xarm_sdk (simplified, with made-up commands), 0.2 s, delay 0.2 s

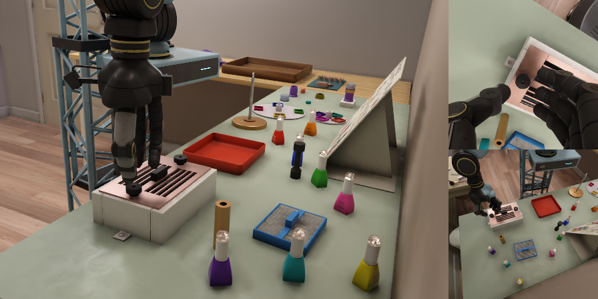R 461 -462 131, 0 0 -100, -54 84 0, 35, tips 0 -31 176, 30 28 178, 0 28 178, -30 28 178. Camera 921 -913 407, -49 79 -36, 84 54 6
arm.set_servo_cartesian([461.0, -461.9, 130.5, 180.0, 0.0, -147.3])
arm.set_gripper_position(196)
arm.move_thumb(0.0, -30.6, 175.6)
arm.move_index(30.3, 27.8, 177.8)
arm.move_middle(0.0, 27.8, 177.8)
arm.move_ring(-30.3, 27.8, 177.8)

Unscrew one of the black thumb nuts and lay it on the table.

arm.set_servo_cartesian([460.9, -461.9, 113.9, 179.9, 0.1, -162.5])
arm.set_gripper_position(194)
arm.move_thumb(0.0, -30.1, 175.4)
arm.move_index(30.3, 27.9, 177.8)
arm.move_middle(0.0, 27.9, 177.8)
arm.move_ring(-30.3, 27.9, 177.7)
